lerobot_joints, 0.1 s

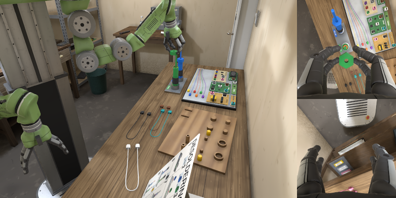R joints -15 -56 58 111 119 149 49, 272 -145 842, 0 0 -100, 9 100 0, 126, tips 18 -74 147, 18 74 147, -18 74 147, -18 -74 147. L joints 66 -2 89 45 106 152 -130, 238 663 1072, -3 34 -94, 100 10 1, 29, tips 19 23 146, 18 -22 147, -18 -25 147, -18 25 147. Torso joints 682. Base. Camera 959 -232 1427, -63 58 -51, 69 72 -3
{"right_j1.pos": -14.8, "right_j2.pos": -55.5, "right_j3.pos": 57.5, "right_j4.pos": 111.2, "right_j5.pos": 119.1, "right_j6.pos": 149.0, "right_j7.pos": 48.8, "right_grip.pos": 100, "right_thumb_x.pos": 18.4, "right_thumb_y.pos": -73.8, "right_thumb_z.pos": 146.7, "right_index_x.pos": 18.4, "right_index_y.pos": 73.7, "right_index_z.pos": 146.7, "right_middle_x.pos": -18.4, "right_middle_y.pos": 73.7, "right_middle_z.pos": 146.7, "right_ring_x.pos": -18.4, "right_ring_y.pos": -73.6, "right_ring_z.pos": 146.7, "left_j1.pos": 66.4, "left_j2.pos": -2.0, "left_j3.pos": 89.4, "left_j4.pos": 45.3, "left_j5.pos": 105.8, "left_j6.pos": 152.4, "left_j7.pos": -130.3, "left_grip.pos": 23, "left_thumb_x.pos": 18.6, "left_thumb_y.pos": 22.6, "left_thumb_z.pos": 146.5, "left_index_x.pos": 18.4, "left_index_y.pos": -22.2, "left_index_z.pos": 146.6, "left_middle_x.pos": -18.4, "left_middle_y.pos": -25.0, "left_middle_z.pos": 146.8, "left_ring_x.pos": -18.4, "left_ring_y.pos": 25.1, "left_ring_z.pos": 146.9, "t1.pos": 682.0, "forward.pos": 0.0, "left.pos": 0.0, "turn_left.pos": 0.0}

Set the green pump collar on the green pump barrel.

{"right_j1.pos": -14.8, "right_j2.pos": -55.5, "right_j3.pos": 57.5, "right_j4.pos": 111.1, "right_j5.pos": 119.1, "right_j6.pos": 149.0, "right_j7.pos": 48.8, "right_grip.pos": 100, "right_thumb_x.pos": 18.4, "right_thumb_y.pos": -73.8, "right_thumb_z.pos": 146.7, "right_index_x.pos": 18.4, "right_index_y.pos": 73.6, "right_index_z.pos": 146.7, "right_middle_x.pos": -18.4, "right_middle_y.pos": 73.6, "right_middle_z.pos": 146.7, "right_ring_x.pos": -18.4, "right_ring_y.pos": -73.6, "right_ring_z.pos": 146.7, "left_j1.pos": 67.4, "left_j2.pos": -1.8, "left_j3.pos": 89.3, "left_j4.pos": 45.3, "left_j5.pos": 106.7, "left_j6.pos": 151.9, "left_j7.pos": -131.3, "left_grip.pos": 23, "left_thumb_x.pos": 18.6, "left_thumb_y.pos": 22.9, "left_thumb_z.pos": 145.9, "left_index_x.pos": 18.4, "left_index_y.pos": -22.9, "left_index_z.pos": 146.3, "left_middle_x.pos": -18.4, "left_middle_y.pos": -11.9, "left_middle_z.pos": 142.9, "left_ring_x.pos": -18.4, "left_ring_y.pos": 11.1, "left_ring_z.pos": 142.9, "t1.pos": 682.0, "forward.pos": -0.1, "left.pos": 0.1, "turn_left.pos": 0.0}
